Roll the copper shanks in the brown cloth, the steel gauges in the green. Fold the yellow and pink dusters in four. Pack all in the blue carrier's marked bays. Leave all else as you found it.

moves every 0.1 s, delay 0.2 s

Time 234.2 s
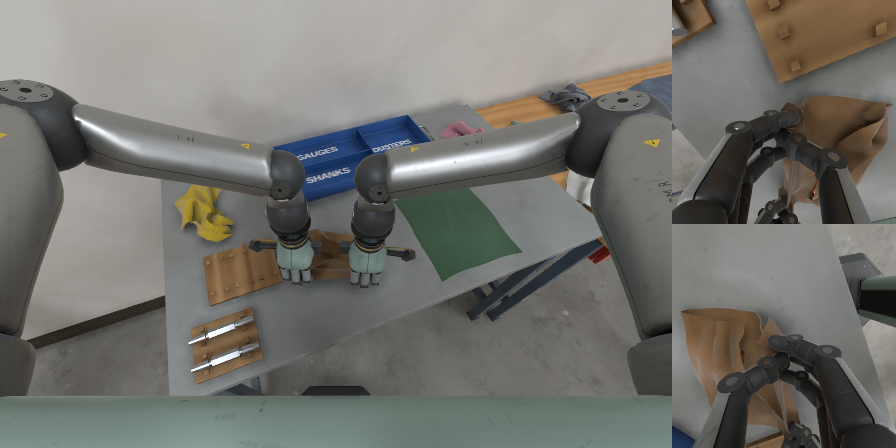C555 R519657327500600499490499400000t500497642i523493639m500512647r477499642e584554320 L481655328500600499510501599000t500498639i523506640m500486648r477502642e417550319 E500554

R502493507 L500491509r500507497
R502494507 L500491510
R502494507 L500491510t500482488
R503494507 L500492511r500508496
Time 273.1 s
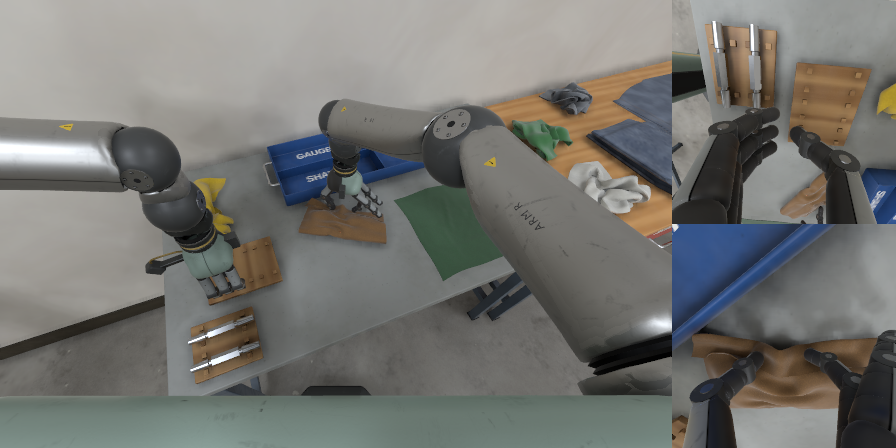C555 R508661382500600500599500485046t500467644i523601630m500531646r477602629e542559321 L446634314501600500464501593012t500516645i523486646m500486647r477486647e381537296 E500554

hold
R502500498
hold
hold
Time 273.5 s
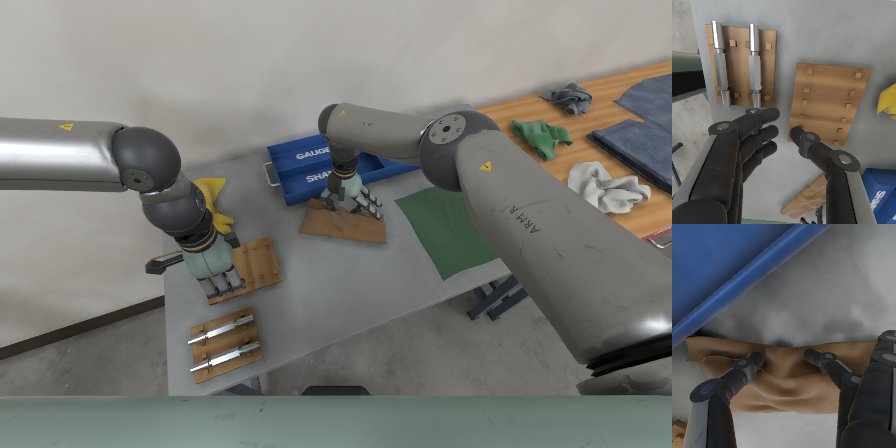C555 R508663381500600500599500485046t500467644i523601630m500531646r477602629e541560320 L446634314501600500464501593012t500516645i523486646m500486647r477486647e381537296 E500554

Rt500501500i500501499m500499500
Rt500502500m500496500
R501500497t500508499i500499501m500487498r500496503
Rt500514497i500496503m500479494r500494505
R502500498t500515497i500493506m500479494r500494505
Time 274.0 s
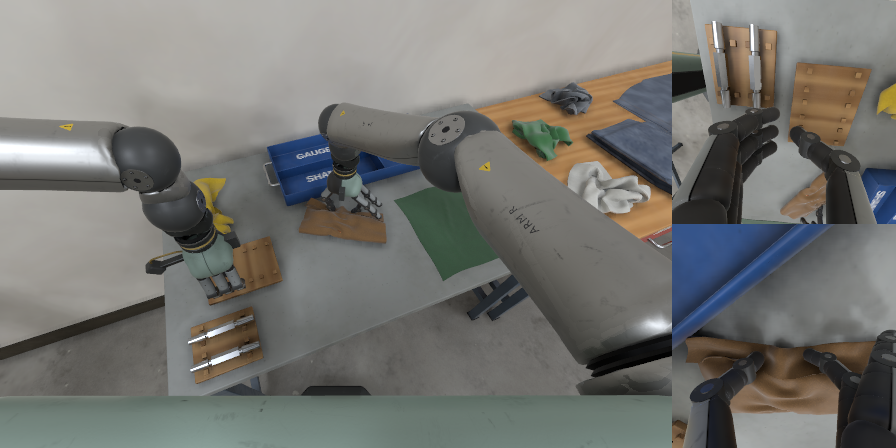C555 R508663382500600500599500485043t500468644i523601631m500529646r477602629e541560320 L446634314501600500464501593012t500516645i523486646m500486647r477486647e381537296 E500554

Rt500510498i500493505m500490497r500494505
R501500498t500505500i500494505m500499501r500494505
R501500498i500493505m500504503r500493505
R501500498t500500501i500494504m500504503r500493504
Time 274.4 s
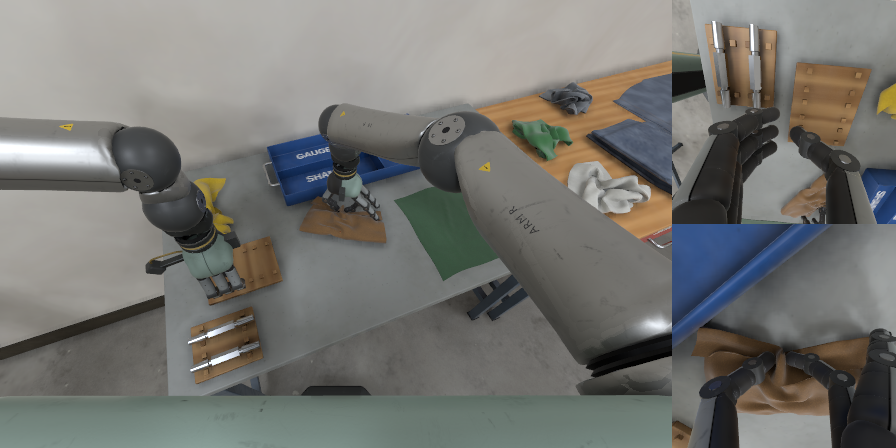C555 R508663381500600500599500485010t500482642i523594636m500509641r477595635e541560320 L446634314501600500464501593012t500516645i523486646m500486647r477486647e381537296 E500554

Rt500499502i500499500m500504503r500496503
R501501497i500503498m500503502r500497502
Ri500503498r500499500
R502501498i500502498r500501499
